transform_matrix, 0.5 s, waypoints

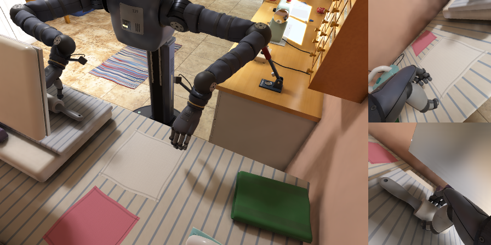R 585 -60 123, 24 0 -97, 97 0 24, 46, tips 15 16 124, 21 78 125, 4 77 125, -12 77 121, -27 74 109. L 474 437 83, -7 2 -100, -98 20 7, 51, tips 15 -14 124, 21 -79 126, 4 -80 126, -12 -80 122, -27 -82 109. Camera 956 652 723, -63 -27 -73, -44 90 4
right matrix: -0.001 0.970 0.244 0.585 1.000 0.001 0.002 -0.060 0.001 0.244 -0.970 0.123; gripper: 0.046; thumb: 0.015 0.016 0.124; index: 0.021 0.078 0.125; middle: 0.004 0.077 0.125; ring: -0.012 0.077 0.121; little: -0.027 0.074 0.109
left matrix: -0.201 -0.977 -0.069 0.474 -0.980 0.201 0.016 0.437 -0.001 0.071 -0.997 0.083; gripper: 0.051; thumb: 0.015 -0.014 0.124; index: 0.021 -0.079 0.126; middle: 0.004 -0.080 0.126; ring: -0.012 -0.080 0.122; little: -0.027 -0.082 0.109

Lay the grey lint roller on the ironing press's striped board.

right matrix: -0.015 0.971 0.240 0.585 1.000 0.015 0.001 -0.060 -0.002 0.240 -0.971 0.123; gripper: 0.049; thumb: 0.015 0.014 0.124; index: 0.021 0.080 0.125; middle: 0.004 0.079 0.125; ring: -0.012 0.079 0.122; little: -0.027 0.076 0.109
left matrix: -0.199 -0.978 -0.069 0.474 -0.980 0.198 0.016 0.437 -0.002 0.070 -0.998 0.083; middle: 0.004 -0.079 0.125
